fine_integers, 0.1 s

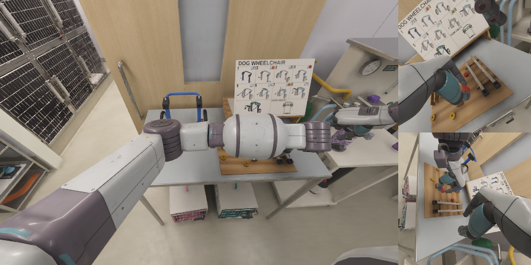R 488 -552 1109, 23 -19 -95, 63 77 0, 17, tips 21 32 153, 23 85 155, 9 54 93. L 506 -380 995, 2 0 -100, -99 11 -2, 7, tips 21 -39 153, 24 -77 155, 9 -56 79. Head -3 47. Camera 125 -5 1535, 68 -3 -73, -5 -100 0
48808,-55179,110888,9578,26876,-1441,1719,2132,3178,15283,2276,8452,15465,876,5422,9274,50561,-38049,99502,-20842,23322,-125,728,2067,-3862,15307,2354,-7705,15478,875,-5557,7858,-511,8197

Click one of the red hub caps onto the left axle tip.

52612,-50495,107882,11506,26245,-1490,1702,2144,3163,15286,2256,8434,15420,862,5424,9337,50428,-36234,105311,-21516,23847,-1126,0,2267,-4862,15007,2554,-6805,15178,874,-5565,7856,-504,8193
